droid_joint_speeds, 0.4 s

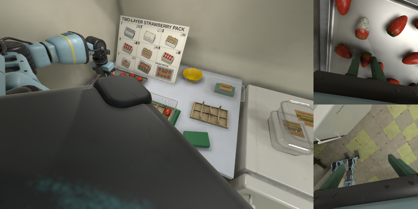R joints 8 109 14 132 105 -79 44, 330 -373 200, 0 0 -100, 0 -100 0, 110. L joints 129 104 -124 82 -93 74 10, 263 714 26, 1 1 -100, 51 -86 0, 27. Torso joints 463. Base. Head 53 50. Camera 124 62 527, 39 52 -76, 80 -60 0

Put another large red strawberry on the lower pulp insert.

[0.00, 0.00, 0.00, 0.00, 0.00, 0.00, 0.00, 0.00, 0.00, 0.09, 0.47, 0.16, -0.11, 0.47, 0.05, 0.78, 0.000, 0.000, 0.000, 0.000, 0.00, 0.00]
